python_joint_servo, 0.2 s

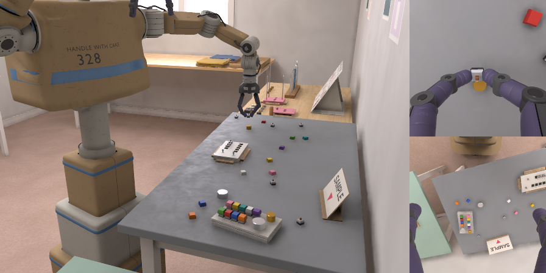R joints 149 -17 -131 52 69 104 -152, 283 28 1356, 0 0 -100, 0 100 0, 126, tips 0 -74 146, 0 74 147. L joints 90 85 -119 70 -62 9 -70, 233 664 900, 0 1 -100, 84 54 1, 10, tips 0 13 146, 0 -14 147. Torso joints 591. Base. Camera 1039 -750 1378, -56 75 -34, 80 60 -1
right.servo_j([2.601, -0.292, -2.293, 0.910, 1.204, 1.816, -2.655])
right.gripper.move(0.126)
right.move_thumb(0.000, -0.074, 0.146)
right.move_index(0.000, 0.074, 0.147)
left.servo_j([1.566, 1.481, -2.070, 1.217, -1.082, 0.161, -1.221])
left.gripper.move(0.010)
left.move_thumb(0.000, 0.013, 0.146)
left.move_index(0.000, -0.014, 0.147)
torso.move(0.591)
base.move(0.000, 0.000, 0.000)

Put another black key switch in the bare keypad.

right.servo_j([2.601, -0.292, -2.294, 0.909, 1.205, 1.816, -2.655])
left.servo_j([1.614, 1.506, -2.005, 1.434, -1.183, 0.052, -1.102])
left.gripper.move(0.000)
left.move_thumb(0.000, 0.009, 0.144)
left.move_index(0.000, -0.008, 0.144)
